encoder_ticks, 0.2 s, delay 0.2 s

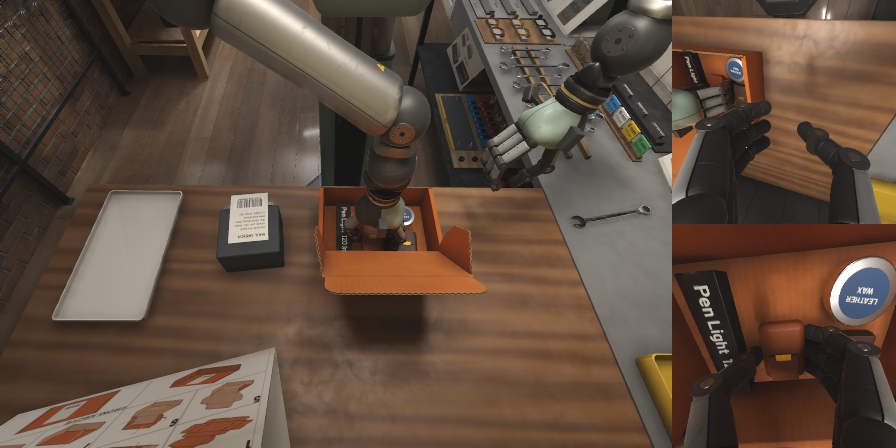R joints 94 7 -119 89 -62 4 86, 505 -12 23, 1 0 -100, 6 100 0, 43, tips 0 -31 145, 23 29 146, 0 29 147, -23 29 147. L joints 112 59 -113 123 -64 7 61, 474 217 174, 13 -25 -96, 9 97 -25, 29, tips 0 24 145, 23 -23 146, 0 -23 146, -23 -23 147. Torso joints 787. Base. Camera 823 -118 612, -52 4 -86, 6 100 2
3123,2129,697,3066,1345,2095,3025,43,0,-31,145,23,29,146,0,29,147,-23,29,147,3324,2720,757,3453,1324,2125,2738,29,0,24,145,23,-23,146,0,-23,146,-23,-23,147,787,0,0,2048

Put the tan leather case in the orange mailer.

3123,2129,697,3065,1345,2095,3025,51,0,-36,145,23,34,147,0,34,147,-23,34,147,3324,2720,757,3453,1324,2126,2738,29,0,24,145,23,-22,146,0,-22,146,-23,-22,147,787,0,0,2048
